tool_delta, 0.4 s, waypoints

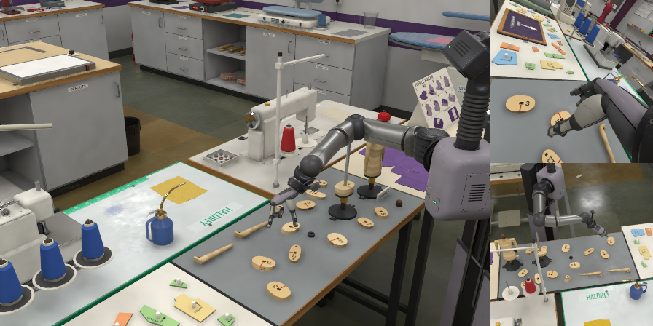R 114 861 1361, 3 94 -35, -100 0 -8, 50, tips 13 -5 105, 13 79 107, 5 37 62, -8 34 55. Base. Camera 1795, 0 43 90, 100 0 0

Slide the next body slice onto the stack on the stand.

R501500500500500500501t500499500i500503499m500500500r500500500 B522475622
